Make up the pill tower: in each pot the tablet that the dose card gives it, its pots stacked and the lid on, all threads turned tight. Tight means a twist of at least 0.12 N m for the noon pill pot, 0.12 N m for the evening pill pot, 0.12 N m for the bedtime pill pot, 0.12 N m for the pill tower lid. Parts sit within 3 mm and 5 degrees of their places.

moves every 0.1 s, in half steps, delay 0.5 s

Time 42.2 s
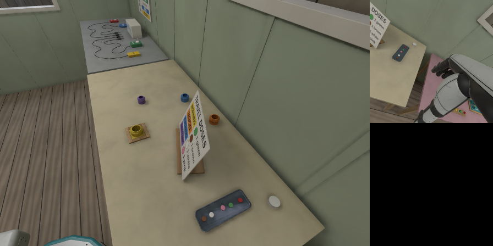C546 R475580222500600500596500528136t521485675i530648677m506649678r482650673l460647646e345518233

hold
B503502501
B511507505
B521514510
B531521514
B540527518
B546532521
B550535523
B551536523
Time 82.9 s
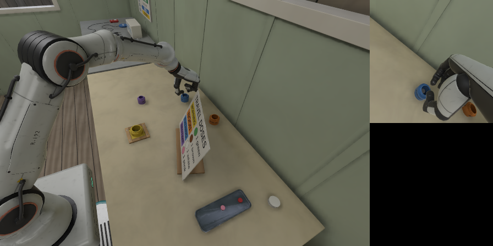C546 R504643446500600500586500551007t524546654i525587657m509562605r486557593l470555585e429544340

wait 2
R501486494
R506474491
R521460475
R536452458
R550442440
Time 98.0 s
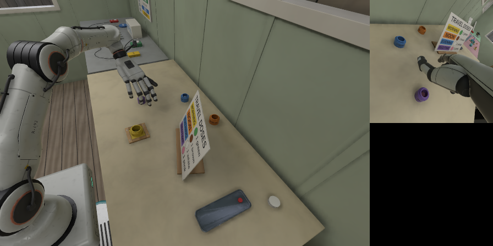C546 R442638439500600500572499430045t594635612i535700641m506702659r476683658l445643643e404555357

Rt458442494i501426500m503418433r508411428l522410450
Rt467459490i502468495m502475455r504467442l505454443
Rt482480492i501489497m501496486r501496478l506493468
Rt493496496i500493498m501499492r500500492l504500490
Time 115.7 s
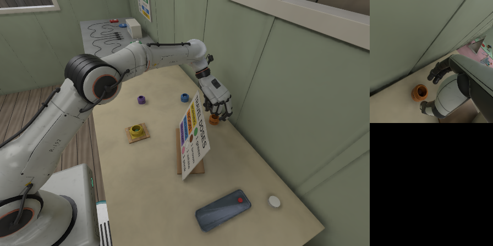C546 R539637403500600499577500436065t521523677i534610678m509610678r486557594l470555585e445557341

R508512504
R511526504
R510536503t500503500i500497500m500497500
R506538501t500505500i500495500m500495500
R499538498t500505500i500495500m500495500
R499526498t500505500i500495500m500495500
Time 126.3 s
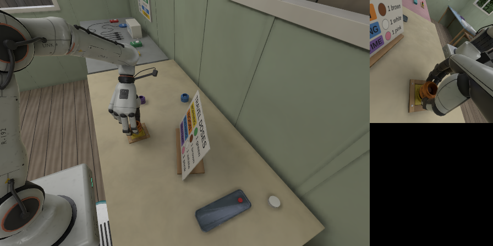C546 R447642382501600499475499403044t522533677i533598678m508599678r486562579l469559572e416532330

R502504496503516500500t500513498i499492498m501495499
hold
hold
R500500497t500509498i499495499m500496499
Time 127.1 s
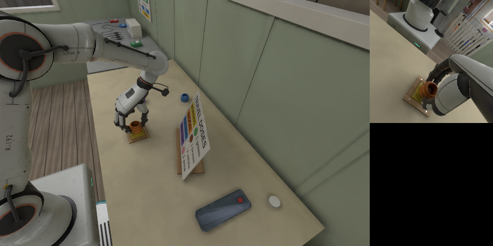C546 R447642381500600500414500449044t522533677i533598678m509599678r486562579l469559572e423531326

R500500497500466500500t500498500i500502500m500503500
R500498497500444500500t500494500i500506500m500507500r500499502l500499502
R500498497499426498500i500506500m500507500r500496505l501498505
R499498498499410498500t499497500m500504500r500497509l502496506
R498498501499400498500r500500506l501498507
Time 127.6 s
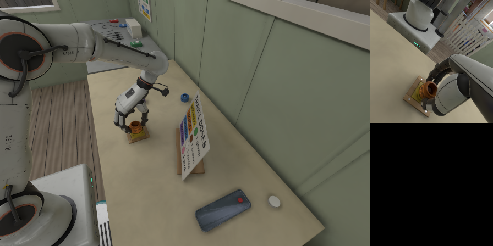C546 R447642382500600500415500447048t522531677i534600678m509600678r486562579l469559572e423531326

R497498500499398498500r500499504
R497498500499394496500r500500503l500501504
R499498498499394496500r500500503l501500503
R499496498499394498500r500500503
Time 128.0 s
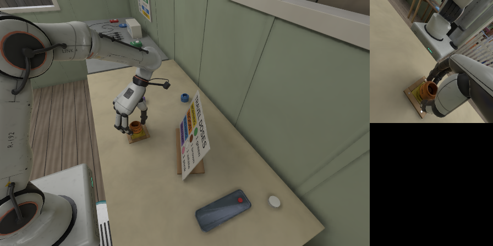C546 R447642381499600501449500414060t522526677i534606678m509608678r486558583l469557576e418532329

R499496498499396498500r500500503l500499502
R497496500500394497500r500499502l500500501
R497496500500396497500
R498496497500394497500
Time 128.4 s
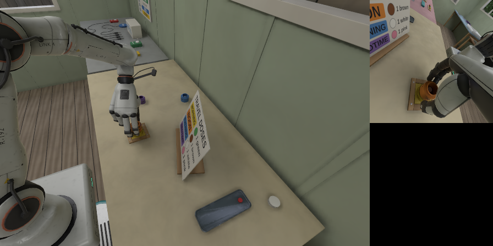C546 R447642382499600501514501401061t521525677i534607678m509608678r486558589l469556582e410528327

R498498497502398499500
R498498497503400500500
R499496496504408499500
R499496496504418499500
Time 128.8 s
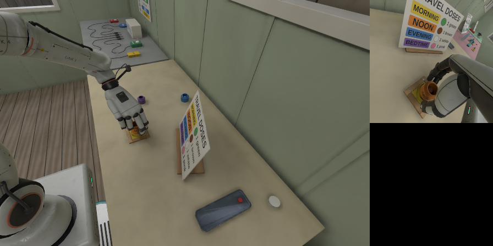C546 R447642382499600499581500441061t521525677i534607678m509608678r486558593l470555585e402521312

R499496496503428500500
R499496496503448500500
R500496497504462499500
R500498497503468500500
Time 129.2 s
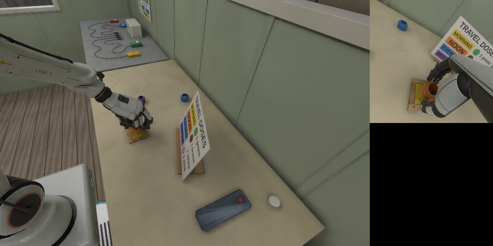C546 R447642382499600498599501515061t521525677i534607678m509608678r486557594l470556585e398517291

R500498497503470500500
R503498498502474499500
R503498498502478499500
R502498499501480502500
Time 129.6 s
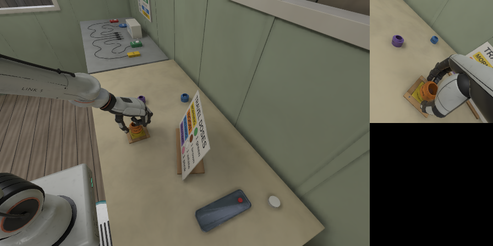C546 R446642381500600498575501567061t521525677i534607678m509608678r486557594l470556585e394517278

R500498497501482502500
R500498497500482500500
R500500497500482500500
R499500498501480502500
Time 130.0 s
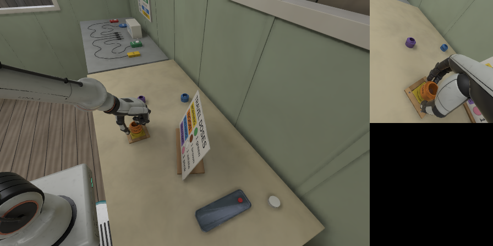C546 R446642381500600499560501580061t521525677i534607678m509608678r486557594l470556585e393517277

R499498498501480502500
R500498500500478500500
R502498499500472500500
R502498499500470500500
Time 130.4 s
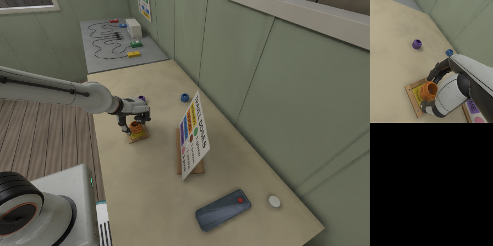C546 R446642381500600499546501589061t521525677i534607678m509608678r486557594l470556585e393517278

R500498497501468502500
R500500497501462502500
R502498499500450500500
R502500499500442500500t500503500i500498500m500497500
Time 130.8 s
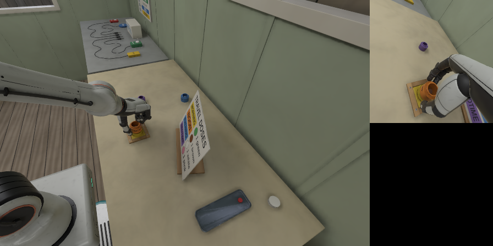C546 R446642381500600499531501595061t521525677i534607678m509608678r486557594l470556585e394517280

R502500496501446502500t500506500i500495500m500494500
R502500496500456503500t500506500i500495500m500494500
R500500497498472501500t500506500i500495500m500494500
Rt500500499i500495500m500494500
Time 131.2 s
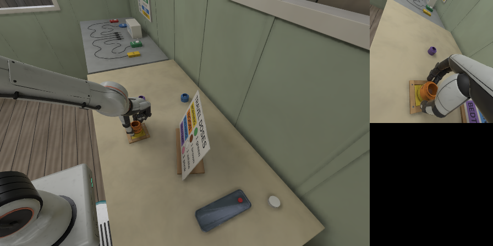C546 R446642381500600500508500600061t521525677i534607678m509608678r486557594l470556585e396517284

R500500497i500495500m500494500
Rt500504499i500499500m500498499
R500500497498514501500t500512498i499498499m500497498r500500498l500500498
R500500497500530500500t501518497i499495498m500495497r500500496l501500496
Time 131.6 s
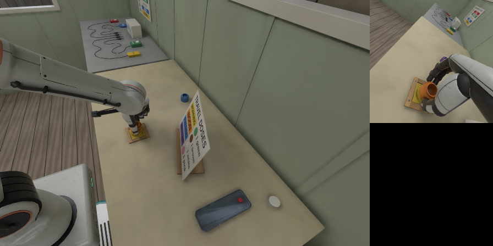C546 R446642381500600501469500595051t521530677i534602678m509603678r486557594l470556585e403517291

R499500498502546499500t501519496i499493498m500492497r500500496l501501496
R499500498500558500500t501517497r499500496l501501496
R499500498500558500500r499500496l501501496
R499500498500546497500r500501496
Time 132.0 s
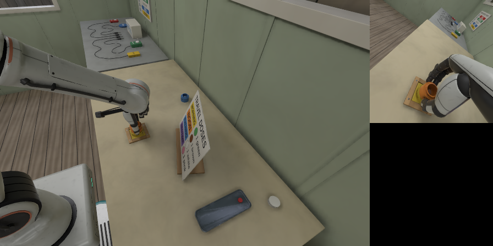C546 R446642382500600500466500594047t522530676i534599678m509599678r486557593l470556585e404517292

R499500498500536497500r500501496l500501497
R499500498502532499500r500501496l500501497
R499500498502530499500
R499500498499524498500r500501497l500501497
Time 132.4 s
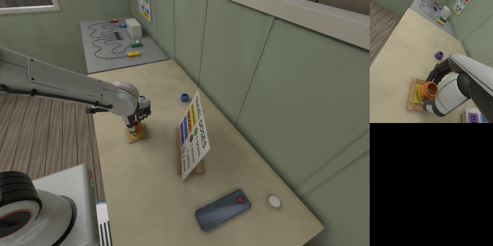C546 R446642381499600499497501600045t522533676i534599678m509599678r486557589l470556580e398517286

R499500498499520498500
R500500500500520500500r499502498l500501498
R502500499500520500500
R499502498500518500500
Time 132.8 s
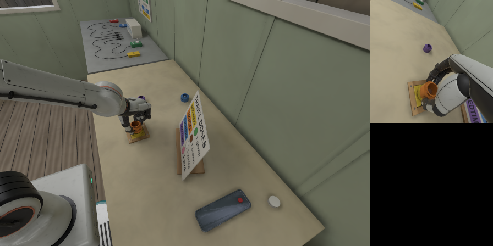C546 R446642381499600500531500595045t521533676i534599678m509599678r486558583l469558575e393517280

R499502498500518500500r500502499
R499502498500520500500
R500502497500520500500
R500502497500522500500
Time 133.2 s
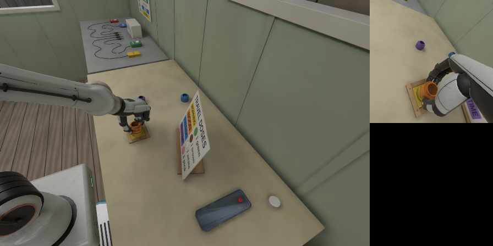C546 R446642381500600500544501590045t521533676i534599678m509599678r486559580l469559573e393517278

R502502499500528500500
R502502499500532500500t503516497
R500502500500532500500
R500502500498544501500
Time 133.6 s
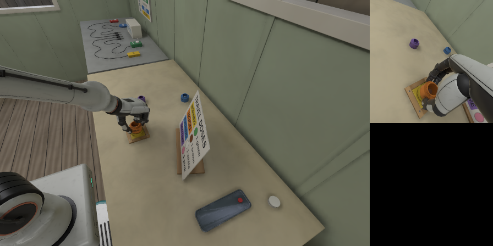C546 R446642382500600500558500582045t520533676i534599678m509599678r486561579l469559572e393517277

R502502499498564501500
R502504499499578498500
R500504500499588498500
R500502500498596501500
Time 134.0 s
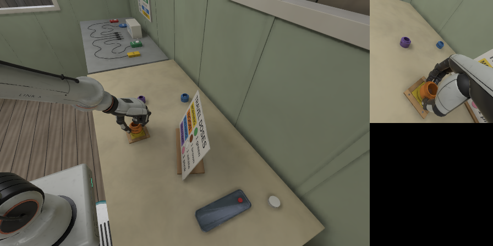C546 R446642382500600500574500568045t521533676i534599678m509599678r486561579l469559572e394517278

R502504499498602501500
R502504499497606502500
R502504499497606502500
R502504499497606502500
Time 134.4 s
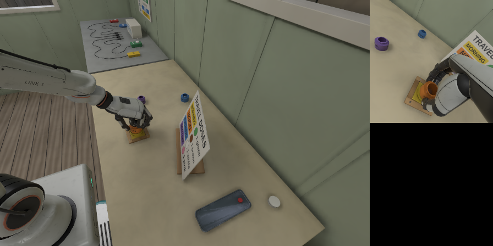C546 R447642382500600501597500524045t522533676i534599678m509599678r486561579l469559572e398517290

R500504497498606504500
R499504498500606503500
R499504498500606503500
R499504498501606504500
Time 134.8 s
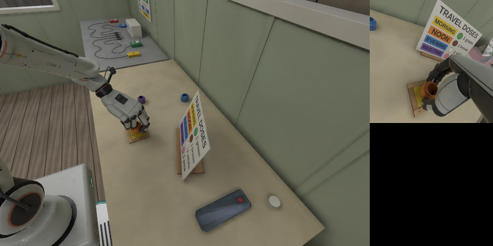C546 R447642382501600501591500458045t521533676i534599678m509599678r486561579l469559572e400519306

R499504496501608504500
R499504496501604504500
R498504497504596505500
R498504497504586505500t505516497
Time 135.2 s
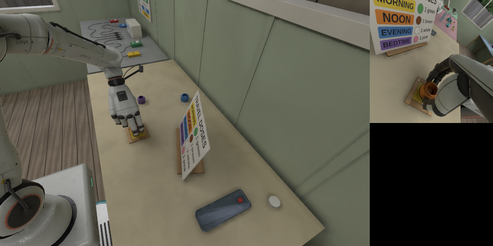C546 R447642382502600500524500403045t521533676i534599678m509599678r486561579l469559572e410528327

R499502498502570503500
R497502500504550502500
R494502502504528502500t507515497m498489497
R497500502504512502500
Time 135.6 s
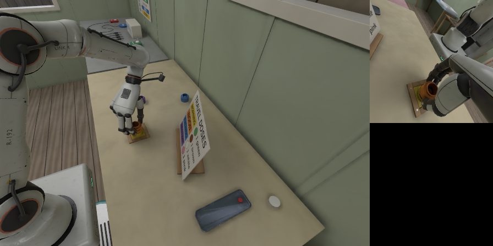C546 R447642381502600499447500415045t520533676i534598677m509600677r486561579l469559572e420532329

R497500502t510516497
hold
Rt509513498i498496500m500491498
R497498502t503505499i499498500m500496499
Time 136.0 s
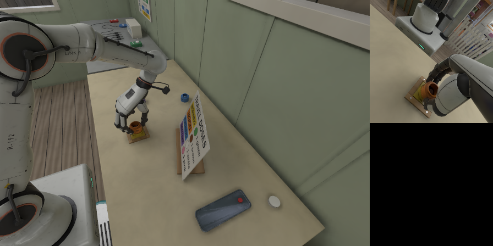C546 R447643381501600498417500444044t518534676i534596677m510601678r486561579l469559572e423532327

R497496502t499500500i500500499m500501500
R497494500t500499500i500501500
R497490500t500498500i500502500m500502500
R497478500t501498500i500502500m500502500
R498462501t501496500i500505500m500504500r500500501l500500501
R502454503501496502500t502494500i499507500m500504500r500499502l500499502
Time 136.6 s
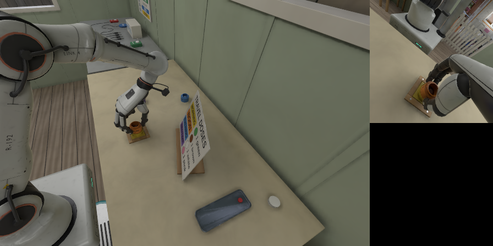C546 R447643381501600499415500447045t518533676i535597678m508601678r486561579l469559572e423531326

R509456508500488500500r500497508l501497507
R529468533500460500500t502497501r500498505l501498505
R553484558498430501500i500501501r500498509l501498507
R565496574497414500500r500499507l501499506
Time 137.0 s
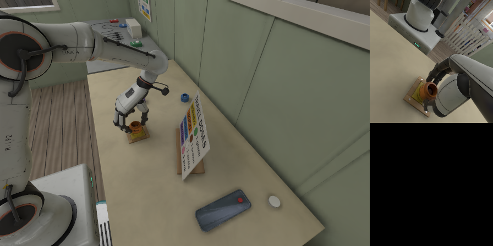C546 R447639381501600500414500448050t518531676i535600677m508604678r486561579l469559572e422530324

R567500577499408498500r500499506l501499505
R567502577500406497500
R569504576499406496500i500501500
R570504578501406494500
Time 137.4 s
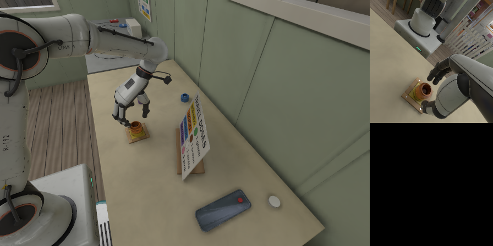C546 R450631385500600501423501437061t520525676i534607677m508607678r486559586l469557578e422531326

R572504581502402496500
R571506579502404496500
R573508583502402496500
R569510581505404496500
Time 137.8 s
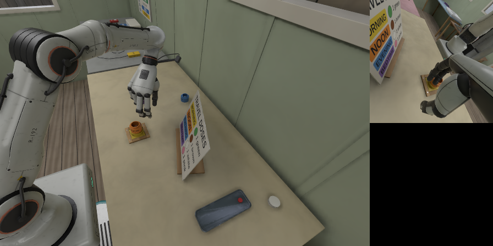C546 R467631403498600500488500401061t521525677i534607678m508607678r486557593l470555584e424547346

R569510581505404496500
R565510574505410496500
R559510566508418497500
R545508551508436497500
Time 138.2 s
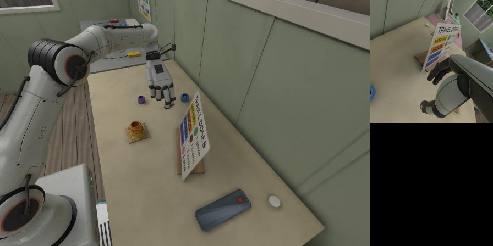C546 R483633421498600498557499418062t521525677i534608678m508607678r486557593l470555584e423553351

R532504536508456497500
R517502520505476496500
R506498505505492496500
hold
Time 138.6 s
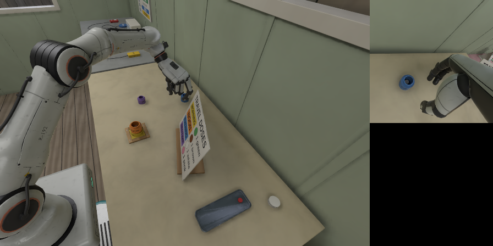C546 R497636438498600497596501473062t521525677i534608678m508607678r486557593l470555584e425552349

hold
R498500497
hold
R500500500t501501500i500499500
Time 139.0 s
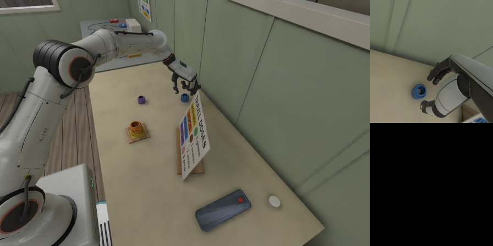C546 R503637445499600498600501501062t521525677i534608678m508607678r486557593l470555584e427551348

R501506504
R502514509
R501528512
R503536510t500505500i500495500m501496500
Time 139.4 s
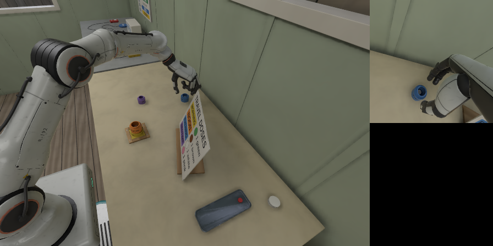C546 R503637445500600500600500501062t521525677i534608678m508607678r486557593l470555584e427551348

R501540504t500506500i500494500m501495500
R499534498t500506500i500494500m500495500
R498524497t500505500i500494500m500494500
R499514498t500505500i500494500m500494500
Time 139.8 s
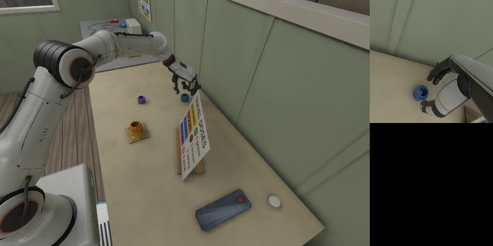C546 R504640447500600500600500501061t521525677i534607678m508607678r486557593l470555584e428554350

R499504498t500506500i500494500m500494500
Rt500501500i500493500m500499500
Rt500504499i499497499m500498499
Rt500510497i499497498m500496498r500500497l500501498
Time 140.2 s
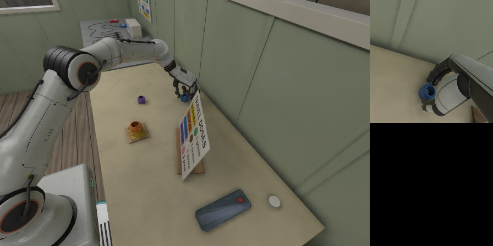C546 R504648448500600499600500501050t521531677i534601678m509603678r486557593l470555584e428556352

Rt501512497i499497498r500500496l501501496
Rm500496499r500500496
R500492497i499495499r500500496l501501496
R499480496500498500500t501511498i499494499m500494498r500500496l501501497
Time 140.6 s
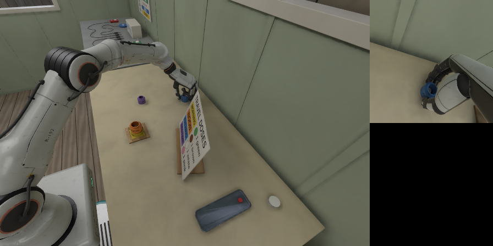C546 R504650448500600500600500501041t521534678i534595679m509598679r486557593l470555584e428557352

R495470494500494500500t501512498r500501496l500501497
R487466482500480500500i499493499r500501496l500501497
R476470468500466500500t501511498i499494499r499501496l500501497
R466470453501452502500t501512497r499501496l500501497
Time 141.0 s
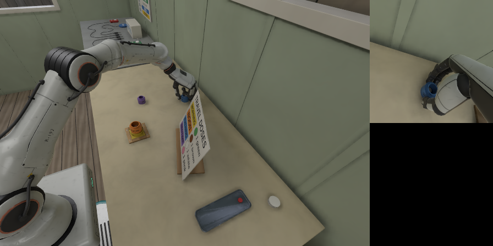C546 R504650448500600500600500501040t521535676i534596678m509598678r486557589l470556580e428557352

R458472446501440502500t501513497i499493498m499494498l500501497
R458476446501442502500r500502498l500501498
R463482453501448502500r500502498
R467482455501450502500
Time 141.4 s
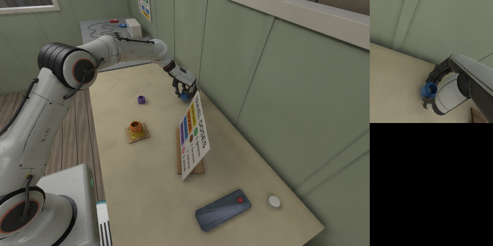C546 R502645446501600499599500512040t521535677i534595678m509597678r486558584l470558576e426548345

R469482458500454503500
R472484461500458503500
R475488466500464503500
R477488469500466503500
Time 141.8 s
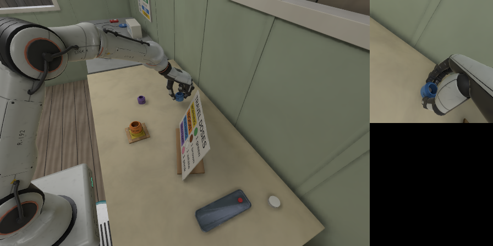C546 R493640435501600499586500552040t521536676i533595678m509597678r486560580l469559573e421532329

R477488469501466502500
R476488468501468502500
R476488468500466503500
R476488468500462503500
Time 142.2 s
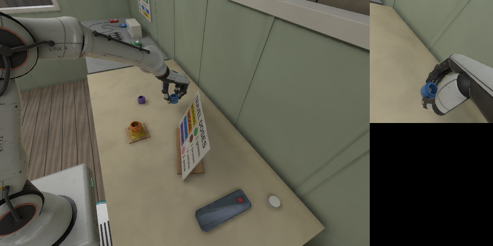C546 R487637427501600499564500577039t521536676i533595678m508597678r486560580l469559572e419527319

R474490465500458503500
R470488463501458504500
R468488459501456504500
R464488455500446503500
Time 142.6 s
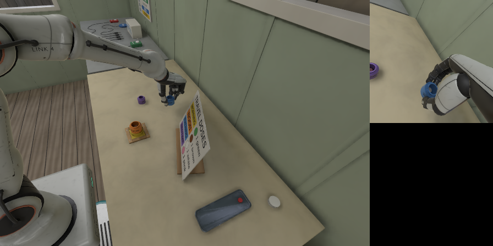C546 R483635421502600500545500589039t521536676i533595678m508597678r486560580l469559572e418524314

R459486448500438503500
R454486444498434504500
R447486432498424504500
R443486426498416504500
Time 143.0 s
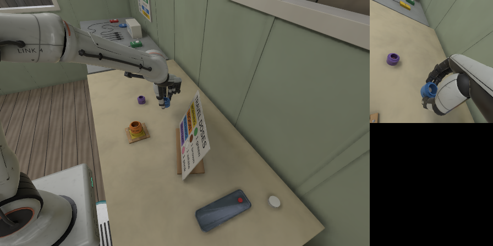C546 R476633413501600500513500599039t521536676i533595678m508597678r486560580l469559572e417522308

R442488428496414505500
R450492440494426505500
R464494455494446505500
R475494466495464504500
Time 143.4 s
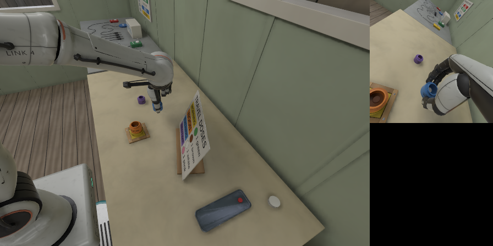C546 R467630402502600501466500594039t521536676i533595678m508597678r486560580l469559572e417521305

R487496482496480505500
hold
hold
R499498498497500502500t500511498i500494499m500495499r499501499
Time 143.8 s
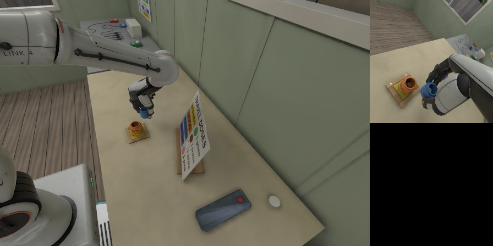C546 R457628389502600502423501563039t521536676i533595678m508597678r486560580l469559572e417521304

Rt500509498i500495499
hold
R499500496r500501500
R494502495
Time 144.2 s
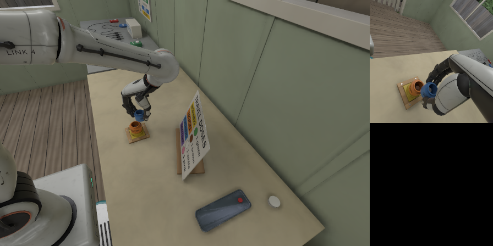C546 R453627385500600501413500549039t521536676i533595678m508597678r486560580l469559572e418522306

R488506491
R481510487
R474514485
R475516486
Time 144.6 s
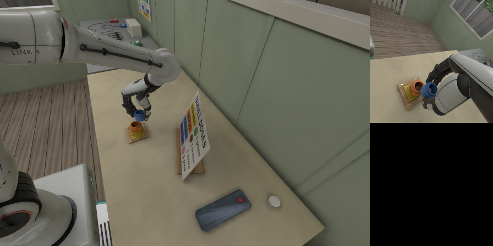C546 R453627385500600500413500549040t521535676i534595678m509597678r485561579l469560572e418522306

R479516488
R487516492
R494514495
R498514497
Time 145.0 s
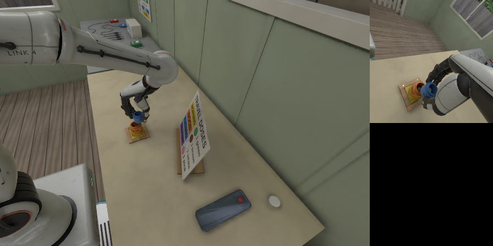C546 R450630383500600499413500549040t521535676i534595678m509597678r486561580l469560572e416521304

R500510497500502500500
R500506497500516500500
R500506497502532499500t501511498
R498504497502554499500t502513498i499495499
